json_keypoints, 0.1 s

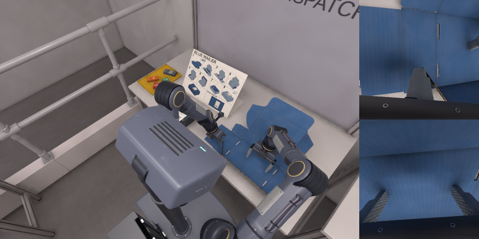R 483 -30 817, -34 -1 -94, 2 -100 0, 110. L 426 185 851, 25 -33 -91, -9 -94 32, 0. Base. Camera -48 -148 1831, 33 50 -80, 76 -65 -9
{"right": {"points": [523.8, -29.2, 930.4, 482.1, 34.9, 817.4, 484.4, -94.8, 817.4]}, "left": {"points": [396.2, 225.6, 960.3, 425.6, 176.1, 854.6, 427.4, 194.9, 848.1]}, "base": [0.0, 0.0, 0.000]}

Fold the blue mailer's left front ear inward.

{"right": {"points": [522.3, -29.1, 922.5, 480.4, 35.2, 809.7, 481.8, -94.5, 809.8]}, "left": {"points": [411.1, 187.8, 964.5, 439.3, 137.1, 859.0, 441.2, 156.2, 852.3]}, "base": [0.0, -0.2, 0.000]}
